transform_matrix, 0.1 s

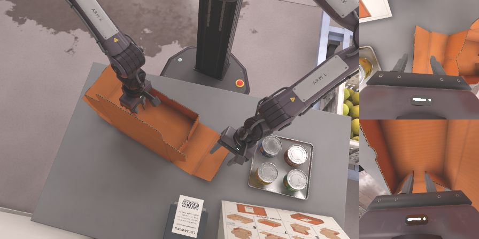R 488 -70 74, 4 -1 -100, 99 -15 5, 30. L 532 261 65, 33 -31 -89, -13 -95 28, 60. Base. Camera 833 269 1119, -32 -17 -93, -42 91 -2
right matrix: 0.153 0.987 0.045 0.488 0.988 -0.152 -0.007 -0.070 0.000 0.046 -0.999 0.074; gripper: 0.030
left matrix: 0.934 -0.129 0.333 0.532 -0.022 -0.952 -0.306 0.261 0.356 0.279 -0.892 0.065; gripper: 0.060
base: 0.000 0.000 0.000

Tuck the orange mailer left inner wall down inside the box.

right matrix: 0.152 0.987 0.050 0.488 0.988 -0.152 -0.007 -0.071 0.001 0.051 -0.999 0.065
left matrix: 0.935 -0.128 0.330 0.537 -0.017 -0.948 -0.318 0.249 0.354 0.292 -0.889 0.047
base: 0.000 0.000 -0.001
